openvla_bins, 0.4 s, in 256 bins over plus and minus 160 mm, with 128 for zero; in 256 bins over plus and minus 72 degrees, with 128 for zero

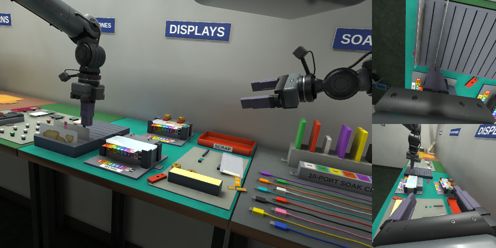R 181 -82 651, -82 4 57, 47 -53 71, 94. L -320 -8 759, -13 97 19, 37 -13 92, 1. Base. Camera 316, 10 -96 -25

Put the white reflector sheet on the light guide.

128 128 128 128 128 128 255 129 115 125 129 128 128 0 128 128 128
